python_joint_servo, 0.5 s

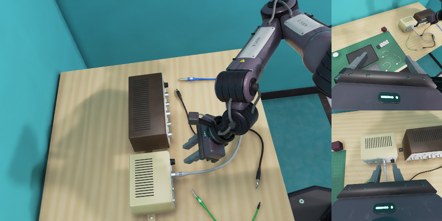R joints 120 131 -127 144 -71 -54 -45, 311 -448 957, 45 -43 -78, -67 -74 2, 33. L joints 79 56 -59 114 -66 15 -100, 487 63 1146, 20 -71 -67, -96 -28 0, 110. Torso joints 753. Camera 580 -121 1787, -32 -47 -82, -71 70 -12
right.servo_j([2.099, 2.289, -2.216, 2.515, -1.247, -0.950, -0.781])
right.gripper.move(0.033)
left.servo_j([1.375, 0.981, -1.023, 1.996, -1.149, 0.270, -1.742])
left.gripper.move(0.110)
torso.move(0.753)

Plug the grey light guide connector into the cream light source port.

right.servo_j([2.309, 2.390, -2.305, 2.512, -1.415, -0.985, -0.799])
left.servo_j([1.374, 0.982, -1.023, 1.997, -1.148, 0.269, -1.743])
